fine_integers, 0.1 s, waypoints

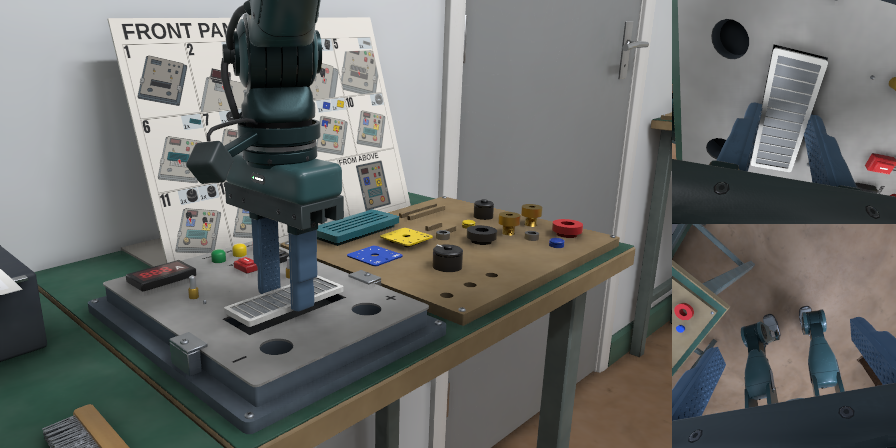R 412 -63 270, 0 0 -100, 0 -100 0, 110. L 203 550 39, 0 0 -100, 83 56 0, 39. Base. Camera -338 581 269, 94 -14 -30, -15 -99 -1
41178,-6279,27001,-31413,4,1,11000,20250,55046,3891,14762,27730,3,3878,0,0,0

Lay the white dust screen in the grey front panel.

41179,-6267,27001,-31415,2,0,11000,20258,55054,3377,14664,27764,-9,118,65,8,-5
